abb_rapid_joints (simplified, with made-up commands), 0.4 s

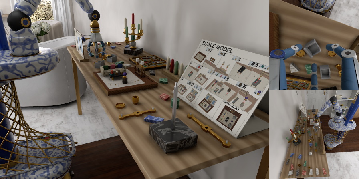R joints -34 38 -24 111 24 37 -82, 481 109 851, 0 -1 -100, 22 98 -1, 76, tips 0 -46 146, 39 23 146, -40 23 146. Torso joints 537. Base. Camera 147 -1327 1231, 36 84 -40, 92 -39 0
MoveAbsJ [-33.9,37.8,-23.9,110.7,23.9,36.6,-82.3], v10, fine, tool0;
g_MoveTo 75.6;
Set_thumb [0.0,-46.2,146.2];
Set_index [39.4,22.6,146.4];
Set_middle [-39.7,22.9,146.3];
Set_torso [537.4];
Set_base [0.0,0.0,0.0];

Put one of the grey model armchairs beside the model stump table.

MoveAbsJ [-34.3,38.2,-23.4,110.3,24.2,36.3,-81.7], v30, fine, tool0;
g_MoveTo 75.8;
Set_thumb [0.0,-46.4,146.2];
Set_index [39.7,22.9,146.4];
Set_middle [-39.4,23.0,146.3];
Set_base [0.1,-0.1,0.0];
